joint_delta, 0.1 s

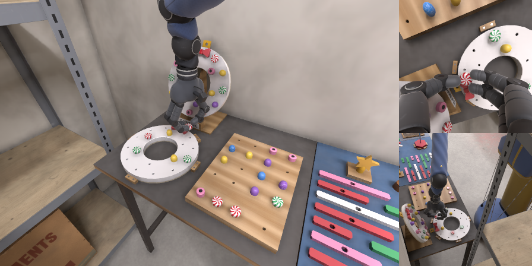R joints 98 2 -117 77 -65 15 16, 823 128 873, -2 1 -100, -87 50 2, 15, tips 0 -20 159, 15 18 161, -15 17 160. Torso joints 730. Base. Camera 366 -137 1263, 70 34 -62, 44 -90 -1

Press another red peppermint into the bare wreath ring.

R499501501501504497500485t500507496i500493497m500494497 B500500500
